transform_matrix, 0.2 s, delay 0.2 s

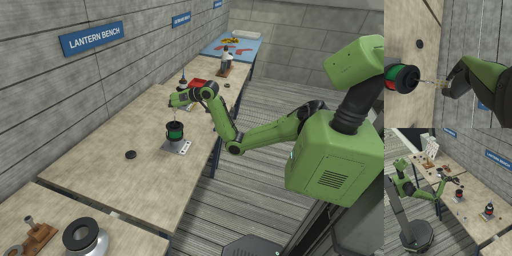R 646 -236 259, 50 -59 -63, 77 64 1, 10, tips 15 29 124, 16 63 125, 7 45 63, -10 42 56. Base. Camera 295 577 778, 24 -77 -59, -94 -34 5
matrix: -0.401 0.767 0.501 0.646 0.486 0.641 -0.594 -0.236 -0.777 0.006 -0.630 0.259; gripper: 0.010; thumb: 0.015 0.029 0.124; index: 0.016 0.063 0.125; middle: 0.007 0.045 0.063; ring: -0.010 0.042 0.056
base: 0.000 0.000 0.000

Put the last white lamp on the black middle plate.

matrix: -0.391 0.772 0.501 0.646 0.500 0.635 -0.589 -0.237 -0.773 0.020 -0.634 0.249; gripper: 0.000; thumb: 0.016 0.040 0.121; index: 0.017 0.052 0.122
